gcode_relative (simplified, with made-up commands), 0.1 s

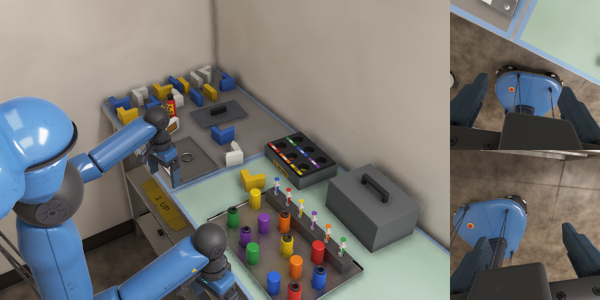R 332 -320 121, 0 0 -100, 0 -100 0, 94. L 558 116 122, 0 0 -100, 0 -100 0, 94. Base. Camera -118 -799 1104, 57 54 -62, 68 -74 -3

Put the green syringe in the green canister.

T1 G91 G1 X4.9 Y-2.0 Z0.7
T2 G91 G1 X-2.9 Y-0.5 Z2.9 A0.2 B-0.7 C0.0 S94.0
